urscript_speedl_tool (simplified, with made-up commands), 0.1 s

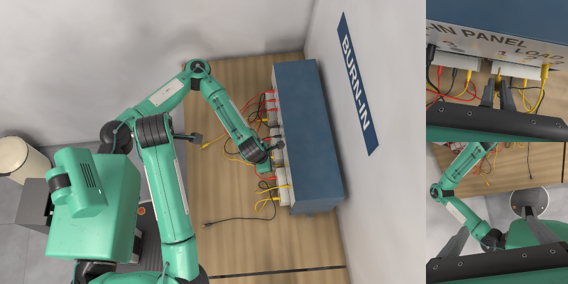R -194 961 403, -2 97 26, 6 26 -96, 110. L 128 1447 498, 42 91 1, 6 -1 -100, 11. Base. Camera 1611, -7 92 39, 100 8 0

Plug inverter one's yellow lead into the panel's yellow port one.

right: speedl(in_tool([0.000, 0.000, 0.000, 0.00, 0.00, 0.00]), a=5)
right: rq_move(0)
left: speedl(in_tool([0.054, -0.005, 0.022, 0.05, 0.01, -0.03]), a=5)
left: rq_move(255)
set_base([0.000, 0.000, 0.00])
